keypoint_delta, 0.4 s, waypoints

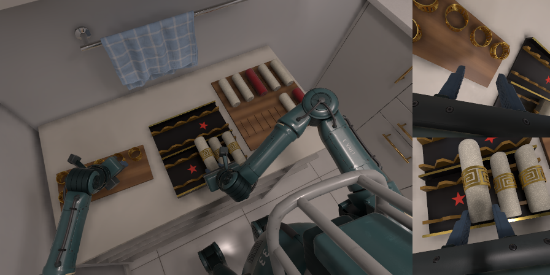R 30 804 275, -25 82 51, 90 1 43, 37. L -292 774 260, 4 90 43, 74 -32 60, 55. Base. Camera 893, 0 90 44, 100 0 0

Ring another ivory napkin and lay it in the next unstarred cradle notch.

R500530499509501503489501495 L472516483471503507464488508 B500500500
